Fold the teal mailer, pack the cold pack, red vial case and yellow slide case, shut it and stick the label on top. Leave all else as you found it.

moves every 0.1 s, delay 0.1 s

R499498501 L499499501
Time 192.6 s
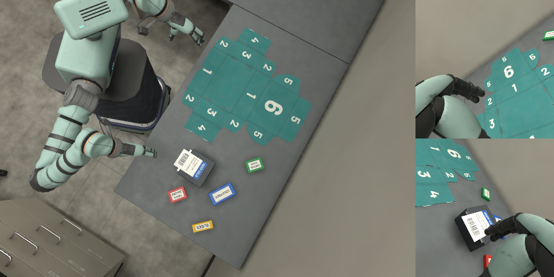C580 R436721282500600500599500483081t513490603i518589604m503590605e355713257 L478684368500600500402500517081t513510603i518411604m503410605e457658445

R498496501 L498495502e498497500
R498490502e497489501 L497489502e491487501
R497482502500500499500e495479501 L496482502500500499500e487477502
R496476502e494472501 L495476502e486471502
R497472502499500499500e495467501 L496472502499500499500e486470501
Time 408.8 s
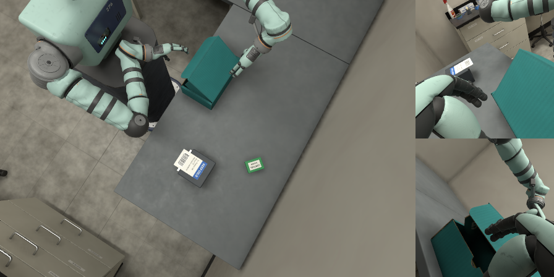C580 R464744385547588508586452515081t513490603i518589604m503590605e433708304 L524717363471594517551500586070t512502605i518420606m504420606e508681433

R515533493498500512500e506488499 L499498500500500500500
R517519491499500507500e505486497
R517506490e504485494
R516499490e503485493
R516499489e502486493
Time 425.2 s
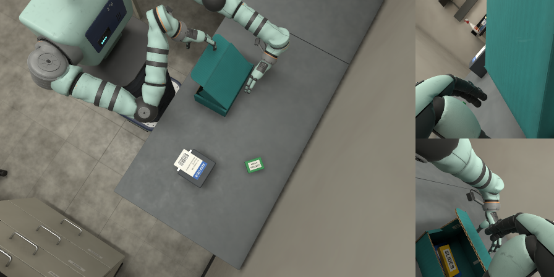C580 R492713378509600499599491492081t513490603i518589604m504590605e442699315 L541754357485594469550534580070t512502605i517419605m503420605e500702420

R517515492501501509500e502489495 L488505503
R513516492500500506500e499499497 L494499502500501500500
R509511493501500501500e497505498
R506504495500500497500e497506498
R504500496500500496500
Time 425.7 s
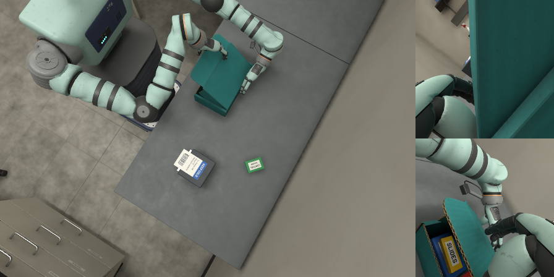C580 R500720374497600501600503492081t513490603i518589604m504590605e442697314 L539757357485594469552534578070t512502605i517419605m503420605e499705423

R502501497500500494500
R500503499499500489500
R498505500498500485500
R497506500498500482500
R497507499499500482500e487522494
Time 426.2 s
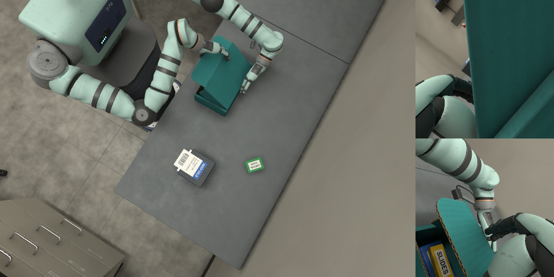C580 R502722373516599498598484492081t513489603i518589604m504590605e438703311 L538757357485594469552534578070t512502605i517419605m503420605e499705423

R497508499499500482500t500502500
R498509499499500482500
R500510498499500483500
R502512497499500484500
R504513496498500487500
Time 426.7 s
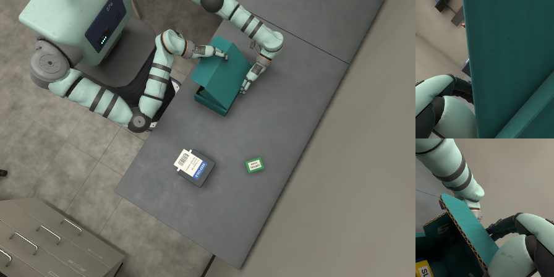C580 R503727373548588496587452492081t513490603i518590604m504590605e432712307 L538757357485594469552534578070t512502605i517419605m503420605e499705423

R506513494499500491500t499500501
R507512494500500495500i500497501 Li501500500
R507511495500500498500i500495502e500497497
R505508496t499505501i500492503
Rt498508502i500489504
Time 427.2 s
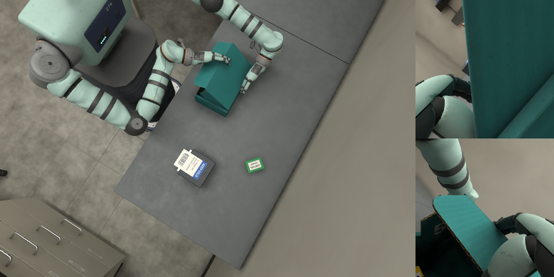C580 R505733371560580496580440493081t514485602i518597601m504590605e430713306 L538757357485594469552534578070t512502605i516420606m503420605e499704422

Rt498509502i500488505 Li503499500
Rt498508502i500487504 Lt500500499
Rt497509502i500486504
Rt497510503i499484505 Li504499499
Rt497510502i500486504 Lt501501499
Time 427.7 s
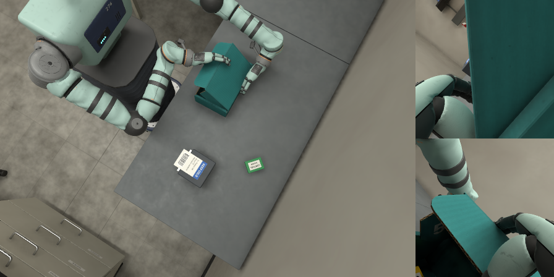C580 R506733371560580495580440493081t514490603i518592602m504590605e430713306 L538757357485594469552534579069t512502604i517420606m503420605e499704422

Rt497510502i500485504 Li504498499
Rt497510502i500482505
Rt496506501i500482505 L497498500i504497500
Rt496504500 Lt500501501i504497500
Rt495502500 Li504497500
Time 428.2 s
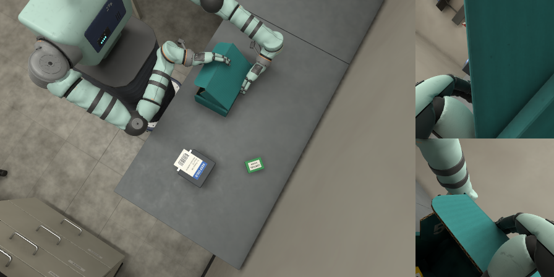C580 R506733371560580495579440492081t514494604i518592602m504590605e430713306 L538757357485594469551534579070t513503604i517420605m503420605e499704422

Rt495501499 Li504497500
hold
Lt500499500
Li504498499
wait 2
Li505497500
Lt499500500
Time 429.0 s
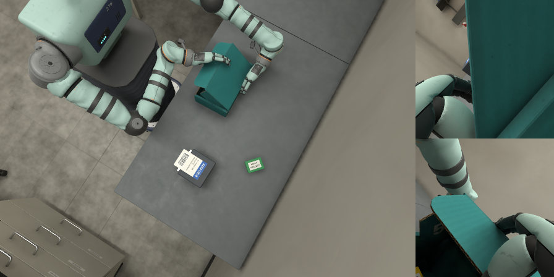C580 R506733371560580495579440492081t513493603i518592603m504590605e430714306 L538757357485594469551534579070t512502604i518420605m503420605e499704422

hold
hold
Li504498499
hold
Li504498499
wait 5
Ri501482504 Li504497500
hold
Li504497500
hold
hold
Ri500483505
hold
hold
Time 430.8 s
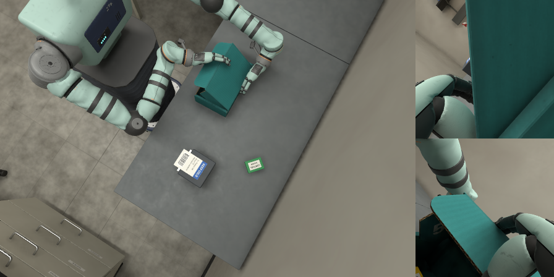C580 R506733371560580495579440492081t513493603i518592603m504590605e430714306 L538757357485594469551534579071t512502604i518418606m503420605e499704423

Rt495502500 Li503499499
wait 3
Lt501500500
Li504497499
R505502496496499498500
R508501494493499491500
R510500493491500488500 Li504496500
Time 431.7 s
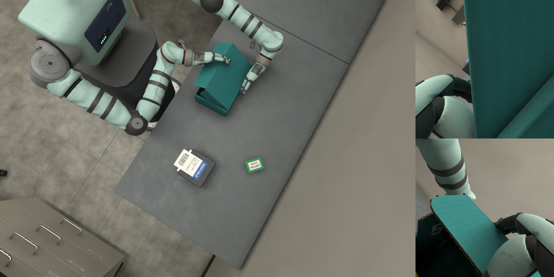C580 R507732370567574492574433495081t513493603i518592603m504590605e430714306 L538757357485594469551534579070t513502604i518420605m503420605e499704422

R511499493491500488500e504494499
R511499492491499487500e505492499 Li504496500
R511499492491499487500e505494500
R508500494493500492500
Rt496502500
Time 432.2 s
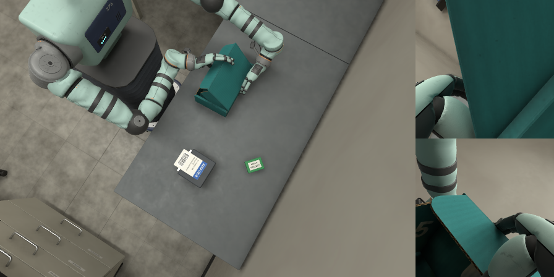C580 R512730367583553482555417506081t513493602i518592603m504590605e431713307 L538757357485594469552534579071t513502604i518418605m503420605e499705423

R499502499501499506500 Li503499499
R496504501505499512500t497502500
R494505502506499514500
R493505502506499515500i501482505e500496497
R494504502507500516500e501496498
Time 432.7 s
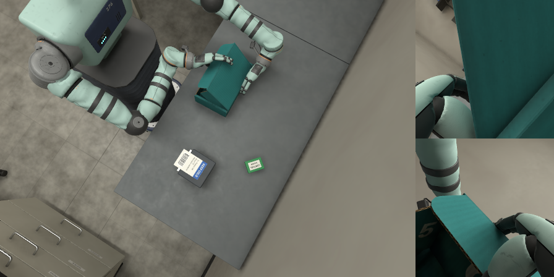C580 R509732369573567488568426499081t513493602i517592603m504590605e430714306 L538757357485594469552534579070t513502604i518420605m503420605e499705423

R494504502506500516500e501497499
R496504501504499511500 Li502497500
Ri501481505
hold
hold
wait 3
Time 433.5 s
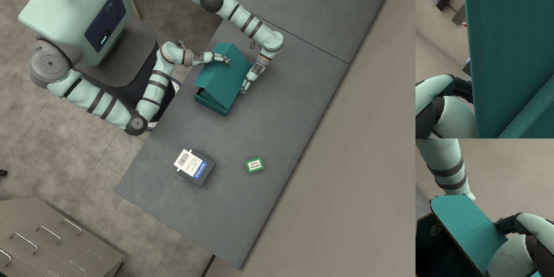C580 R506733371564577493576436494081t514493602i518592603m504590605e430714306 L538757357485594469552534579070t513502604i518419605m503420605e499705423

hold
hold
Li503499500
hold
hold
hold
hold
hold
Li503499499
hold
hold
hold
Li503497500
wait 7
Rt489499500i501493503m500511498
Rt481487493i502511494m500513497
Rt482488493i502508495m500512498
Rt486491493i503508495
Rt493497496i504508494
Rt496498498i505508495
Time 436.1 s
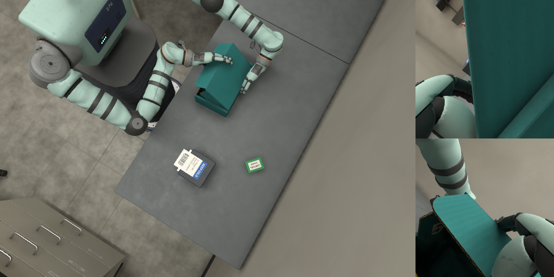C580 R506733370563577493577436494081t498481597i519605596m504604603e430714306 L538757357485594469552534578070t513502604i518419605m503420605e499705423

Ri506507494
hold
Rt499498498i496490506
Rt500495497i495490507 Li501499500
hold
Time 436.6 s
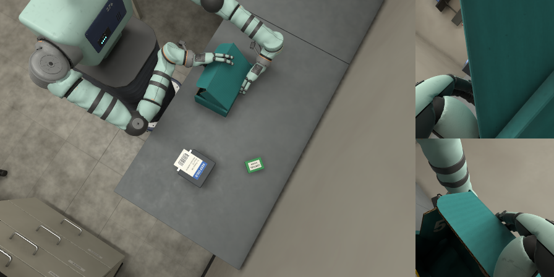C580 R507733370562578493578437495081t497478595i520604596m504604603e430714306 L538757357485594469552534578071t513502604i519418605m503420605e499705423

Rt501497498i497493504 Li500500499
Rt502499500i497492505
R498498500500500501500i497491505
R493491502t502500501i498491505 Li500499500
R488483505502500503500i499492504
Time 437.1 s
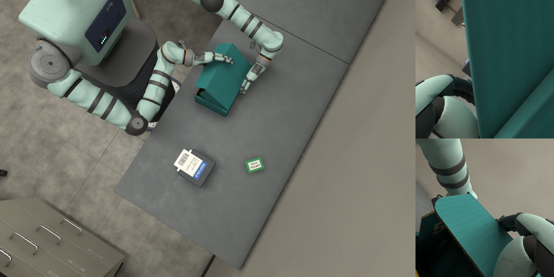C580 R505732371562578493578438495081t500476595i517598600m504604603e430714306 L538757357485594469552534578070t513502604i518419605m503420605e499705423

R487477506504500507500i502497501
R489476505506500511500i503504497e505496503
R494478503507500514500i502507496e507492503
R498484500506500512500i501506497e506493502 Li499500501
R499492499i500503499
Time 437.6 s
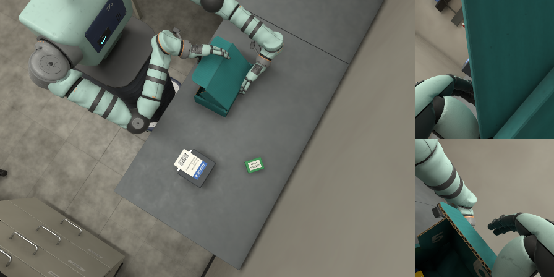C580 R501722373544590502589456489081t501478596i519601598m504604603e432712308 L538757357485594469552534578071t513502604i518418605m503420605e499705423

R499497499501500501500
R499498500 Li500502500
Li500501500
R499497499500500501500
R500493498501500505500 L496497501
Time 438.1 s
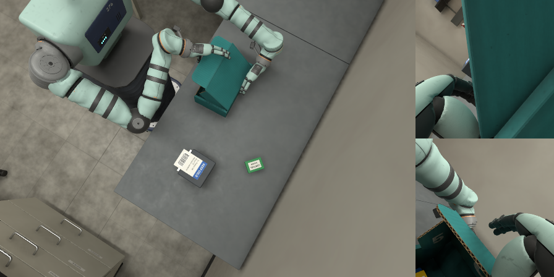C580 R501721373543590503590457489081t501478596i519601598m504604603e432712308 L538757357485594469552534578070t513502604i517419606m503420605e499705424

R501490498501499508500 L495497502
R502488498501499510500 L496497502
R503488496500499511500
R505488492496498511500 Li501500499
R506489491493497510500
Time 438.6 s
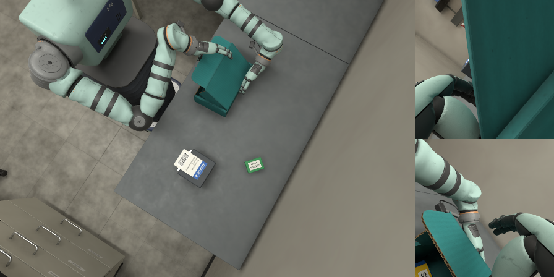C580 R503716371526597502596475491081t501477596i519601598m504604603e437706309 L538757358485594469552534578070t513502604i517419606m503420605e499706426

R503492495495498506500t499499499
Rt498499499
Rt497500499
Rt498500499
hold
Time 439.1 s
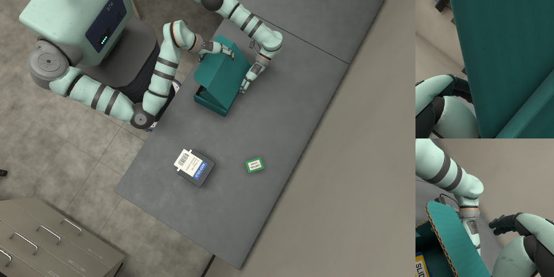C580 R504715369520598499598480494081t499477595i519601598m504604603e438703310 L538757358485594469552534578070t513502604i518420605m503420605e499706426

Li501499500
Rt501500500 L497497500
Rt502500500
Rt503500501 Li500499501
Rt503500501
Rt503500500 L497498501
Rt502500500 L497498501
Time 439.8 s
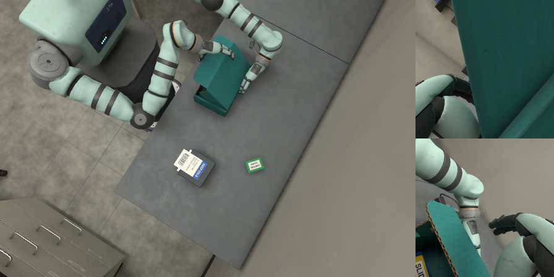C580 R504715369520598499598480494081t502477596i519601598m504604603e438703310 L537757358485594469552534578071t513502604i518418606m503420605e499706426

R499502503
R500507509500500499500
R500510512 Li500501500
R500511512500501498500
R499513510500501496500 Li501502499
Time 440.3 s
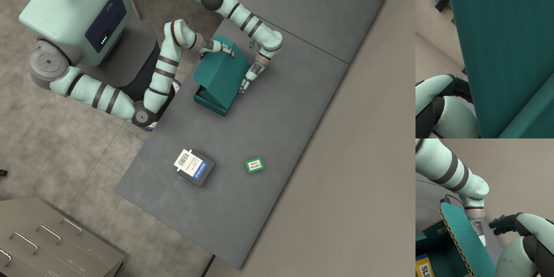C580 R505719374522598498597478493081t503477595i519601598m504604603e439705313 L537757358485594469552534578071t513502604i517419606m503420605e499707427

R497516505500500494500
R498516500500500491500t501500500
R501515497499500488500t502500500e491508490
R503513496499500486500t503500500e492506489 Li501499500
R505511494499500485500 Li501498500
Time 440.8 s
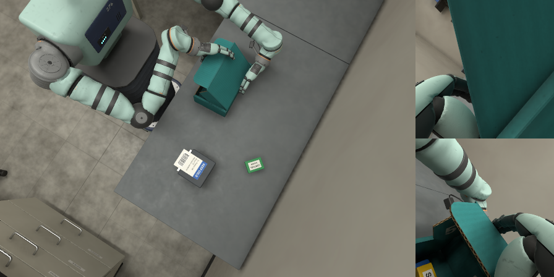C580 R506728375540592497591460493081t506477595i519601598m504604603e435710311 L537757358485594469552534578069t513502604i518421605m503420605e499707426

R507507493499499485500t502500501i500499501
R508504493499499486500t502500500i499495503
R506502494500500491500i499491505
R502501496500500496500i499489506 Li501498500
Rt499501500
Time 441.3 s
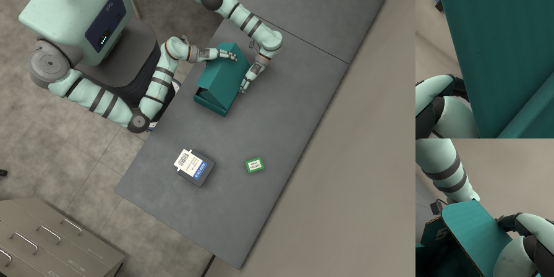C580 R510729372558581496581442494081t511476595i519601599m504604603e432713308 L537757358485594469552534578070t513502604i517420605m503420605e499707426

Rt499501501i498490505
hold
hold
R503502497498500496500
R505503496494500490500
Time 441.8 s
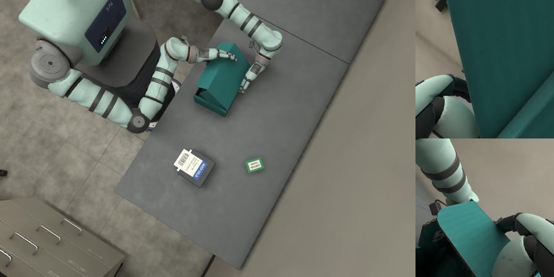C580 R510730372561579495579439495081t512477596i519597601m504604603e432713308 L537757358485594469552534578071t513502604i517419605m503420605e499707426

R503502496494500491500 Li502500500
Re501497499
hold
hold
Ri501500500m500497500
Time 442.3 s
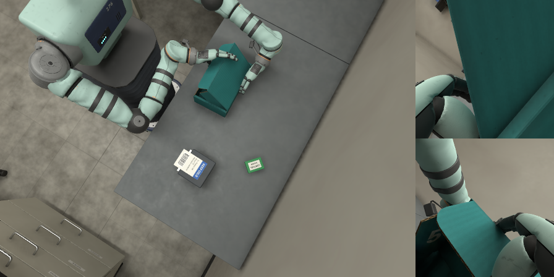C580 R511730372567573491574432499081t512477596i518597601m504604603e431713308 L537757358485594469552534578070t513502604i517419605m503420605e499706426

Ri499489504m500486503
Rt499501500m500478505
Rm499478504
R501501498t498502501i500495502m499480502
Rt497502501m499481500
Ri501499500m500483500
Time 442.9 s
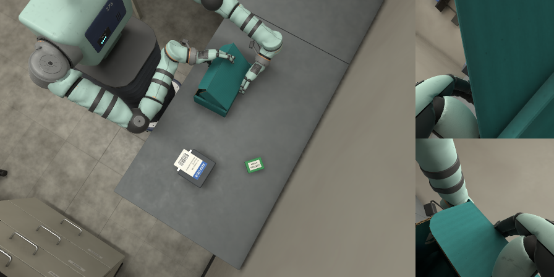C580 R511730372567573491574432498081t513478597i518589604m503576608e431713308 L537757358485594469552534578070t513502604i517419605m503420605e499706426

Ri501497500m500484499
Ri500496501m501483499
Rt497504502 Li502499501
hold
Rt498504502i500499500
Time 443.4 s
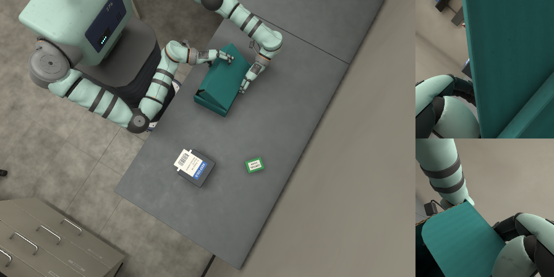C580 R511730371567574491574432499081t512475595i519582606m503564608e432713308 L537757358485594469552534578071t513502604i518418606m503420605e499706426

Rt498503502 Li502501500
Rt499502501i500508498m500496497
Ri500501500m500489497
Ri500484502 Li501501500
Rt498501500i500478502
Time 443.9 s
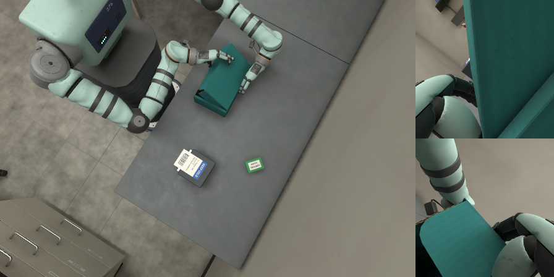C580 R511730371567574491574433498081t513476596i518582606m503563607e432713308 L537757358485594469552534578071t513502604i519418606m503420605e499706426

Ri500480501m501491497 Li500501499
Ri500484499
Ri499480497m500494498
Rt498501501i499478496
Rt499500500i498478494m500499499 Li500499500
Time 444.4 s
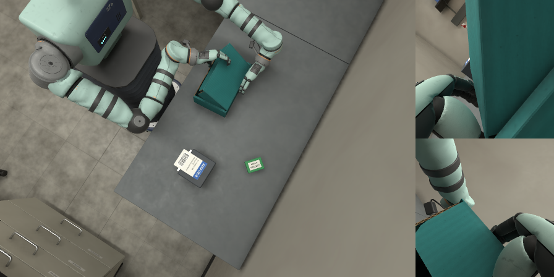C580 R511730371567574491574433498068t514476595i519558608m503555606e432713308 L537757358485594469552534578070t513502604i519420605m503420605e499707426

Ri500499499 Li499499500
Rt499501500i500508500
Ri501511502
Rt499501500i500504500
Li500500501
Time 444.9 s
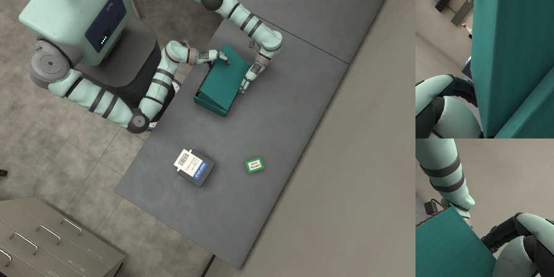C580 R511730371566574491574433498066t513476595i518554606m504555605e432713308 L537757358485594469552534578070t513502604i517419605m503420605e499707426

R499500499
R500505499503498503500i500499500
R501510499506497506500
R500512499504498507500 Li501501500
R499512500502499507500t501501500
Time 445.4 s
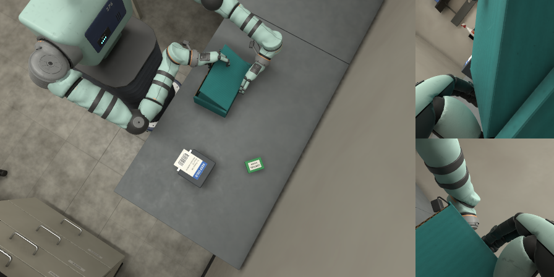C580 R511735371561579497579439497066t513476595i518553606m504556605e431713307 L537757358485594469552534578071t513502604i517419606m503420605e499706426

R495509503501499506500e502498501
R491508505500500505500
R488510505500500503500t501500500
R486512505
R487514505
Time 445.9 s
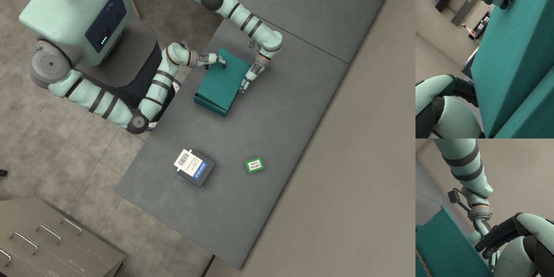C580 R507741374554584498584446496066t513477596i518555607m504556605e430716308 L537757358485594469552534578070t513502604i518419606m503420605e499707427

R490515504t501500500i500498499
R493513503e498504501
R496510501
R498506500i500499499m500499500
Rm500497499
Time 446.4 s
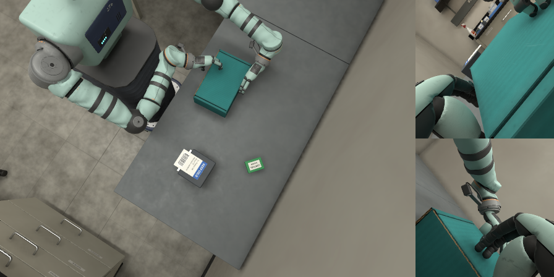C580 R504748375555584498584445497066t513477596i518555606m504556605e428719309 L537757358485594469552534578070t513502604i518420606m503420605e499707427

Ri500500499m500495498
R498497500m500494497
R497487501500500499500m500494497
R495477500500500497500m500496498
R489475493500501493500
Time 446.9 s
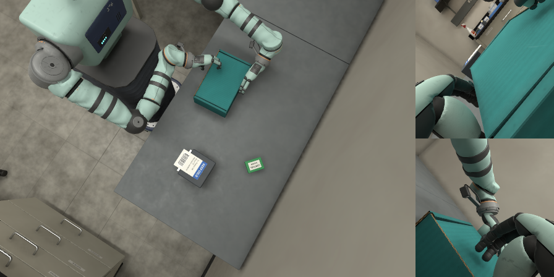C580 R503743375556583498583444497063t513477596i518555605m503550602e428719309 L537757358485594469552534578070t513502604i518419606m503420605e499707427

R484479485499502490500e489501485
R480485477499504487500e484503480
R478490473499504486500e478505478
R478492471499504485500e475506478
R479493473499504486500e477504480
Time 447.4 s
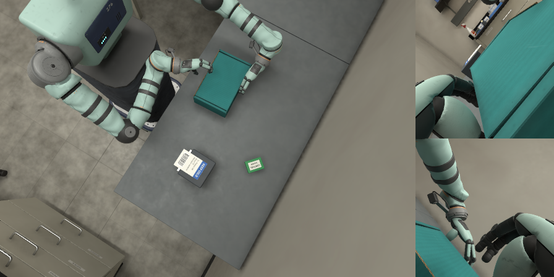C580 R494735363574567493567426493062t513477596i518555605m503549601e417721298 L537756358485594469552534578070t513502604i518420606m503420605e499706426

R486496484499503491500
R495498494
hold
hold
R499499501
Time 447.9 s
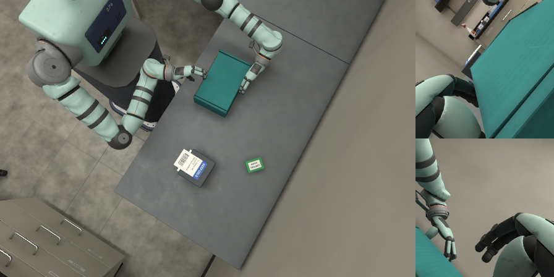C580 R491734358578561490561421492062t513477596i518555605m503549601e414722295 L537757358485594469552534578070t513502604i518420606m503420605e499707427

hold
R494499489500503499500t500515508i500508501m500514504 L502491501500497499500t500494500i500504500m500505500
R485500470499509497500t499528509e480504487 L511480503501493499500t500489500i500510500m500511500
R479500457498513495500t499527507i500506500e472504483 L514468507505492499500t500488500i500511500m500512500
R477501453498514495500e468503483 L510456512510494498500t500489500i500510500m500512500
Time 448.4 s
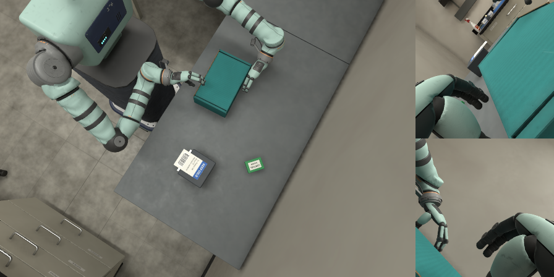C580 R485734347579558481557419487050t512499605i518562606m503561605e406724291 L542749359488595471546531583053t513494605i518428606m503429606e502704431

R477501453498513495500t500511500m500501500e467502484 L501453518512496496500t500496500i500505500m500505500
R477501453498513494500t500510500e467500484 L491457525513497495500t500496500i500504500m500504500
R476502454498512495500t501502500i500498500m500499500e467497484 L479468532514498495500t500497500i500504500
R475503455498510496500t501515498i499490498m500494498e466493484 L469479536513499494500m500502499
R474505455498508496500t500503500i500501500m500500499e465489483 L472489528510500495500t500485497i499511498m500506498
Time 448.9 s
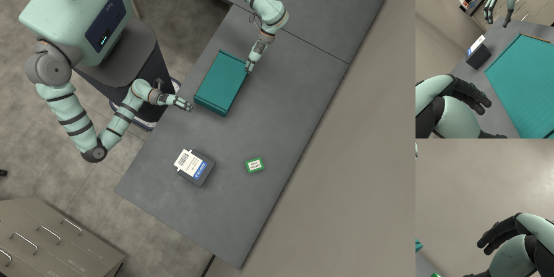C580 R473736321577551462546414478035t513512605i518559605m503561605e387722281 L535730374500600495543504590039t513487605i518435606m503435605e505693455

R472507456499507496500t500509499i500498500m500499500e465485483 L485495514t500497500i500503500m500501500
R471508456499505497500t500499500i500506501m500503501e465481484 Lt500501500i500498500m500499501
R471508456498504498500t500499500m500502501e466479486
R473510458498504498500e470481489
R476514459498504497500e475485493 Li500499500
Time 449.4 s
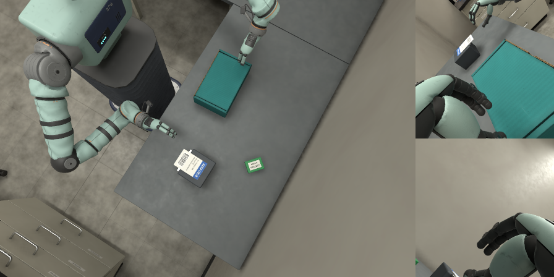C580 R457741297576545454539411477033t513517604i518562605m503562605e368712273 L532729378501600499543500590036t513484604i518436605m503436606e504692459

R489517465499503497500e488492497
R509518474499502498500
R517513485
R509505495
R502500500
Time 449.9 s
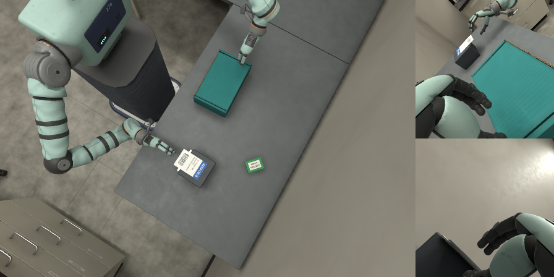C580 R459749284576542451535409477033t513516604i517562605m503562605e367711273 L532730378501600499543500590036t513485604i518436605m503436606e504692459

R499498501
hold
hold
hold
R501499501 L501500501
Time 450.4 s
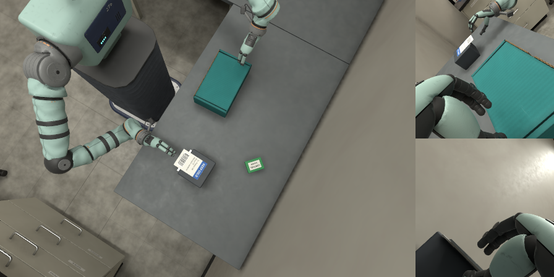C580 R459749284576542451536409477033t513516604i517562605m503562605e367711273 L532729378501600499543500590036t513485604i518436605m503436606e504692459

hold
hold
hold
R507498495t500505500i500495500m500495500
R516497490500501500500
R520497489i500495500m500495500 L500499500
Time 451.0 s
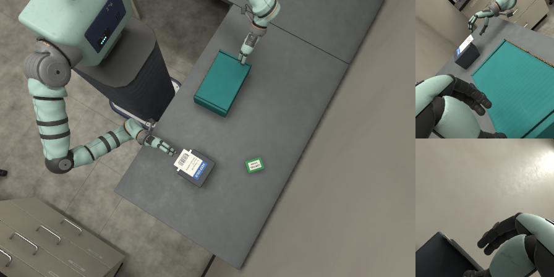C580 R462749283576542451535409477030t513518604i517560605m503560605e370712273 L532730378501600499543500590036t513485604i518436605m503436606e504692459

R517498490t500504500i500495500m500495500
R510498494i500495500m500495500e510498499
Rt500503500i500495500m500495500
R499498500t500503500i500495500m500495500
Rt500503500i500495500m500495500
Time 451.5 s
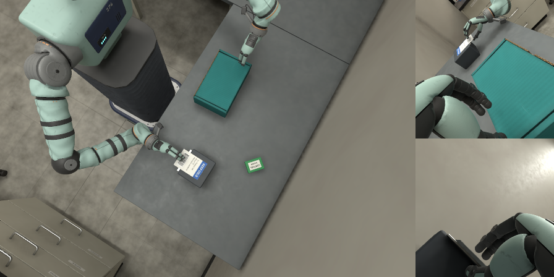C580 R468748279576542450535409477017t513523604i517553605m503553605e373711272 L533730378501600499543500590036t513485604i518436605m503436606e504692459

Rt500504500i500495500m500495500
Rt500504500i500495500m500494500
Rt500504500i500495500m500494500
Rt500504500i500494500m500494500
Rt499504500m500499499
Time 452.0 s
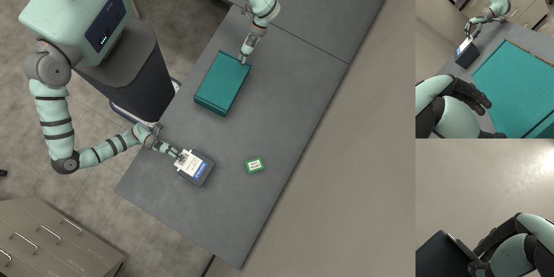C580 R468748279576542450535409477005t513528604i518546606m503545606e373711272 L533730378501600499543500590036t513485604i518436605m503436606e504692459

Rt499504500i500499499m500500499
Rt500504500
Rt500501500i500497499m500499500
Rt501504498i500494498m500497499
Rt501508497i499491497m500496498
Ri499492497
R499499501
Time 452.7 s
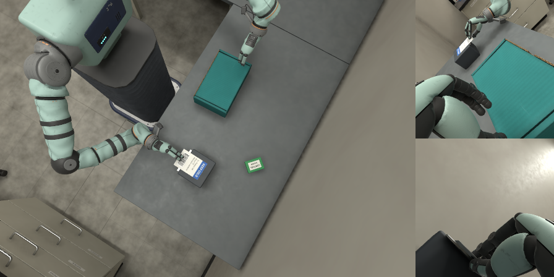C580 R468748279576542450535409477000t513532604i517543606m503544605e373711272 L533730378501600499543500590036t513485604i518436605m503436606e504692458

R497494502
R495488503
R492482505i500494498m500499500
R489476507
R490471506e494483493
